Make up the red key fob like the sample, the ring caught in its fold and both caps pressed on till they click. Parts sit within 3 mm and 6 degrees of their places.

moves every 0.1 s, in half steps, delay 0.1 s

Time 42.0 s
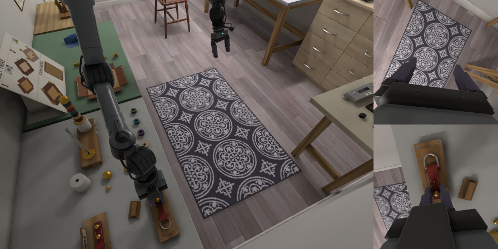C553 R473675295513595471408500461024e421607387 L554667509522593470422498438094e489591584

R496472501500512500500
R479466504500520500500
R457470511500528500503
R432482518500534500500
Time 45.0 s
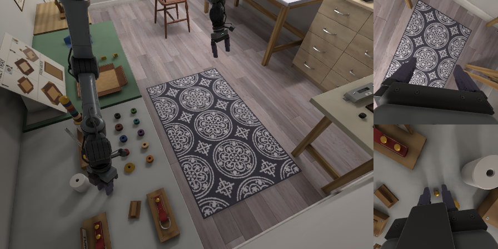C553 R420681309484594471412500547031e399613409 L554667509522593470422498438094e489591584

hold
R500500500500500500469
hold
hold
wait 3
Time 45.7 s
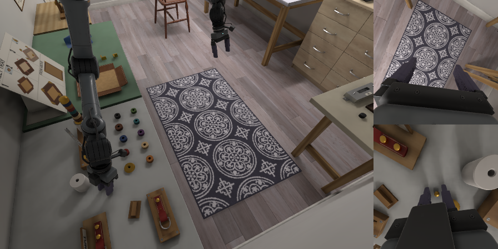C553 R420681309484594471412500547015e399613409 L554667509522593470422498438094e489591584

hold
hold
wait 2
R500486500500496500500
R502470500500490500500
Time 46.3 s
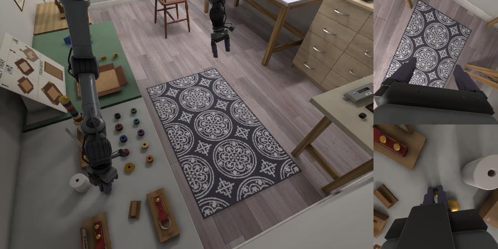C553 R420681309484594471412500547013e399613409 L554667509522593470422498438094e489591584

R509452495500480500500
R522442490500472500500
R552454479500468498500
R581476470500464500500
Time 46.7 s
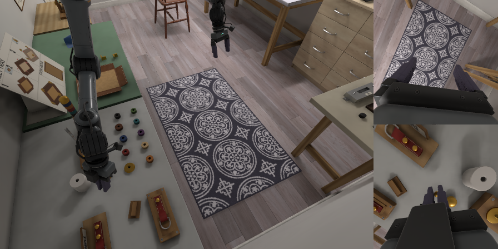C553 R426670307491594468404500528013e402614410 L554667509521593470422498438094e489591584

R596490462500462500500
R601494459500462500500
R603496459500462500500
R604496462500462500500
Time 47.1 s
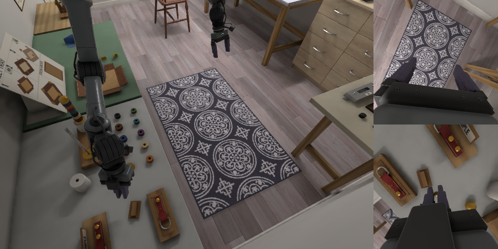C553 R448668298500594467400499499013e410612398 L554667509522593470422498438094e489591584

R604496462500462498500
R600496463500464498500e546472437
R591498465500466500500
R576500471500470500500
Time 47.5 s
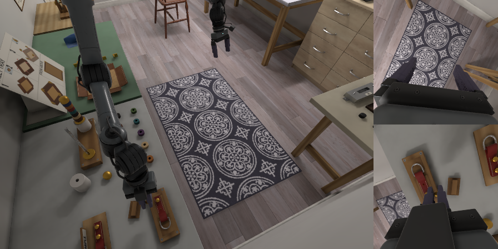C553 R467668291508594468403500475013e418608388 L554667509522593470422498438094e489591584

R548508484500480498500
R519516495500488498500
R504514501
R500506500500496500500
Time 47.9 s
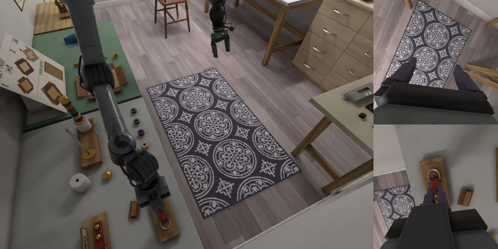C553 R476670288513594470408500462013e424603380 L554667509521593470422498438094e489590584

R500502498
hold
hold
hold
hold
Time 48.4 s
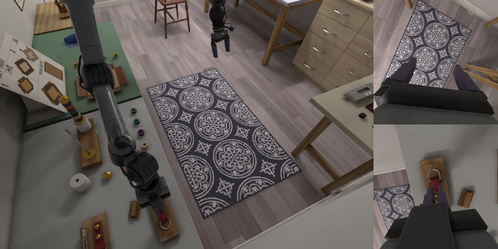C553 R476670288513594470408500461013e424603380 L554667509522593470422498438094e489590584

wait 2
R500510502
R500518502
R500518502
R500514500
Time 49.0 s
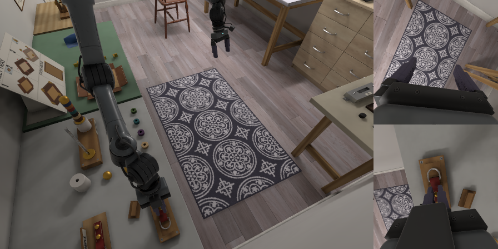C553 R476673288513594470408500461013e424603380 L554667509522593470422498438094e489590584

R500510500
R500508500
R500508500
R500510500
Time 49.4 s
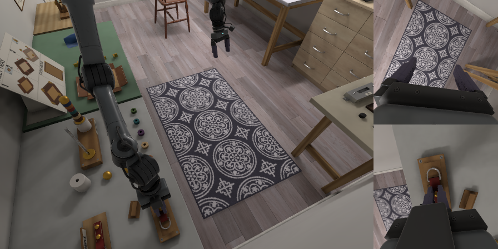C553 R476675288513594470408500461013e424603379 L554667509522593470422498438094e489590584

R500514502
R499520504
hold
hold
R497512504
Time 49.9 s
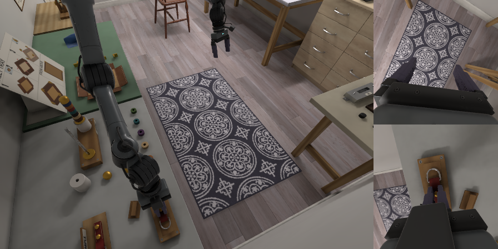C553 R476675288513594470408500461013e424602379 L554667509522593470422498438094e489590584

R497506504
R497500504
R500496502
R500494500
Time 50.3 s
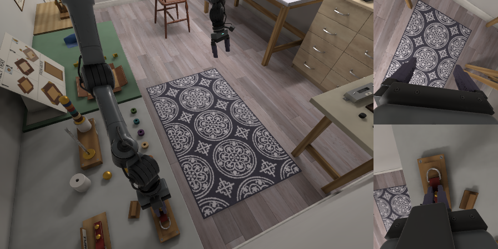C553 R476675288513594470408500461013e424603379 L554667509521593470422498438094e489591584

hold
hold
hold
R500502500
R500506500498500500511
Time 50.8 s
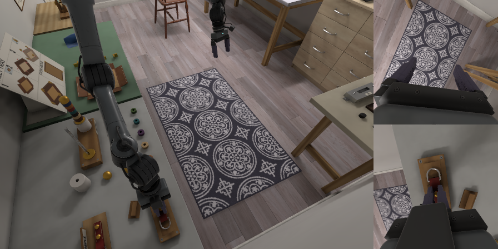C553 R476675288513594470408500461013e424603379 L554667509522593470422498438094e489590584

hold
hold
hold
hold
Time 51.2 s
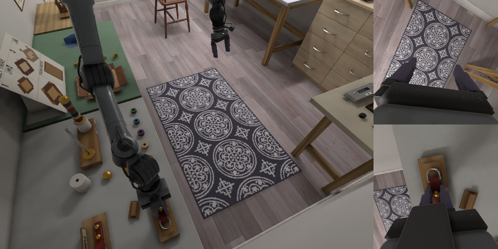C553 R476675288513594469408500461024e424603380 L554667509522593470422498438094e489590584

hold
hold
hold
R500490500502500500511
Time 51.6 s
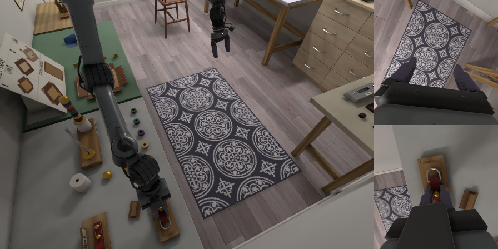C553 R476675288513594469408500461024e424603380 L554667509522593470422498438094e489590584

R500476502502500500529
R498456510
R492444521500500500535
R483436540
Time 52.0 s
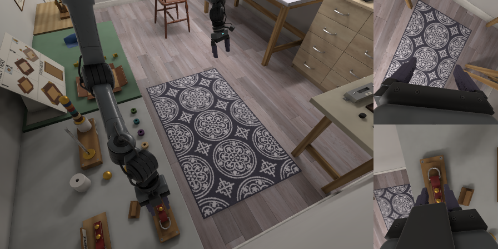C553 R475668289513594470408500461048e423604381 L554667509521593470422498438094e489590584

R476434553500500500512
R476442555
R479452547500500500503
R486464532
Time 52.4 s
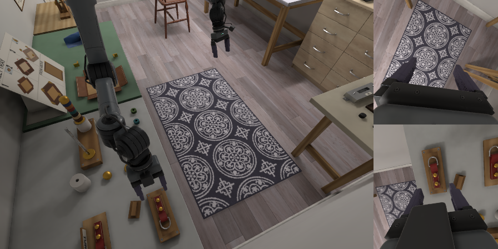C553 R470653301513594469408500461070e422611396 L554667509521593470422498438094e489590584

R492478521
R498490510
R500496502
hold
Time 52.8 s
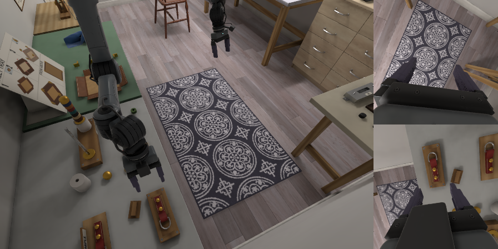C553 R469650304513594469408500461070e424612399 L554667509522593470422498438094e489590584

hold
R505510495500500500497
R508522487500500500489
R512536476
